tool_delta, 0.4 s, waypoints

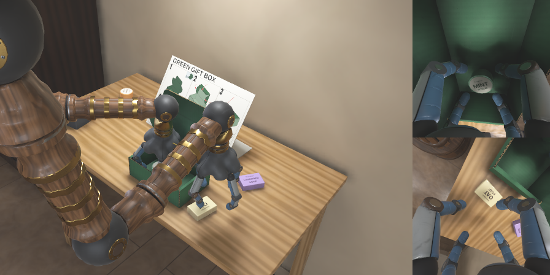R 86 826 836, 6 100 3, 77 -7 63, 99, tips 0 -59 179, 59 0 179, 0 60 179, -60 0 179. L -103 909 1039, -8 98 18, 9 18 -98, 91, tips 0 56 179, 55 0 179, 0 -55 179, -55 0 179. Base. Camera 943, 4 60 80, 100 -7 0

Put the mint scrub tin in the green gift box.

R500500500500500500501t500500500i500500500m500500500r500500500 L493493501500500500503t500502500i502500500m500499500r498500500
